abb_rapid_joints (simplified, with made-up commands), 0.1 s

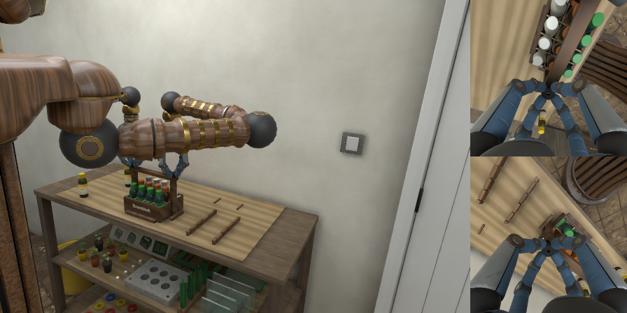R joints 41 90 -86 122 92 -94 -7, 554 -102 1047, 0 0 -100, 4 100 0, 21, tips 0 -20 177, 20 0 177, 0 21 177, -21 0 177. L joints 42 99 -92 122 -83 84 -32, 554 110 1048, 0 0 -100, -38 -93 0, 21, tips 0 20 178, 20 0 178, 0 -20 177, -20 0 177. Torso joints 324. Base. Camera -371 -839 1497, 85 42 -30, 46 -89 5
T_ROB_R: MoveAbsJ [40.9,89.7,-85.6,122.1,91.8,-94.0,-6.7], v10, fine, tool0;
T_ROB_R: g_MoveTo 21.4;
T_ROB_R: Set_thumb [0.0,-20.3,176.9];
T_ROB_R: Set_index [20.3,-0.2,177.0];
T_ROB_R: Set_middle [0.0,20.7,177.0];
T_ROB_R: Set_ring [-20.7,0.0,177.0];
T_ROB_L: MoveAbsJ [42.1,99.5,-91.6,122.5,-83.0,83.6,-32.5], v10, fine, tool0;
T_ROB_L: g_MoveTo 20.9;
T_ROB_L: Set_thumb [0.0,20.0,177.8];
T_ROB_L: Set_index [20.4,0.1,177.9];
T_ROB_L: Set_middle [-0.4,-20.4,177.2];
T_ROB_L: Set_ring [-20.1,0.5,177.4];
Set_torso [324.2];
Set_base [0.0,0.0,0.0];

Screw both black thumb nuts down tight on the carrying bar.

T_ROB_R: MoveAbsJ [40.9,90.3,-85.9,122.0,92.3,-93.4,16.2], v30, fine, tool0;
T_ROB_R: g_MoveTo 6.7;
T_ROB_R: Set_thumb [0.0,-8.5,170.5];
T_ROB_R: Set_index [1.1,2.3,165.8];
T_ROB_R: Set_middle [-1.6,2.2,166.5];
T_ROB_R: Set_ring [-0.8,-2.8,165.2];
T_ROB_L: MoveAbsJ [42.2,98.5,-90.9,122.4,-83.4,84.7,-55.4], v40, fine, tool0;
T_ROB_L: g_MoveTo 6.4;
T_ROB_L: Set_thumb [0.0,5.8,169.7];
T_ROB_L: Set_index [-2.4,1.9,164.1];
T_ROB_L: Set_middle [1.0,-1.2,165.9];
T_ROB_L: Set_ring [0.7,-0.4,165.5];
Set_base [0.1,0.0,0.0];
